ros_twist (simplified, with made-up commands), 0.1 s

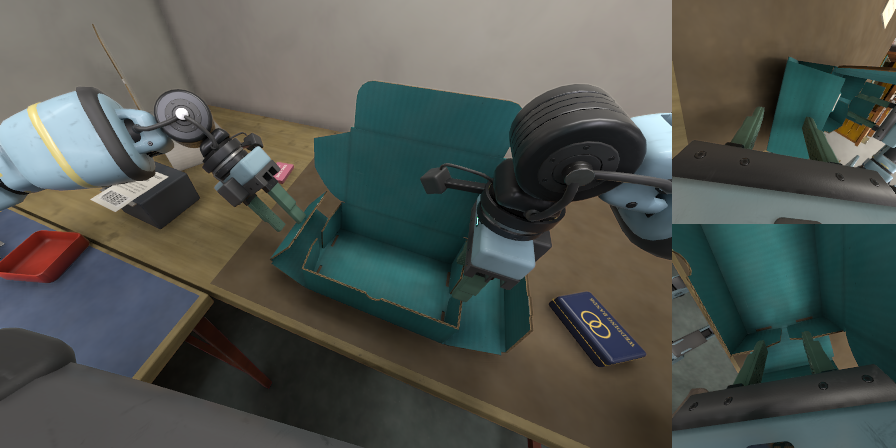R 434 -123 81, 1 -1 -100, 98 -19 1, 49. L 489 168 70, -11 -66 -74, -13 -73 67, 55. Base. Head 13 48. Camera 218 18 394, 65 15 -75, 22 -98 0

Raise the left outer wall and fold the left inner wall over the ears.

right_twist: {linear: {x: 0.000, y: 0.000, z: 0.000}, angular: {x: 0.00, y: 0.00, z: 0.00}}
right_gripper: {position: 0.050}
left_twist: {linear: {x: -0.013, y: -0.086, z: 0.039}, angular: {x: 0.00, y: 0.00, z: 0.00}}
left_gripper: {position: 0.055}
cmd_vel: {linear: {x: 0.000, y: 0.000}, angular: {z: 0.00}}
head: {pan: 0.00, tilt: 0.00}
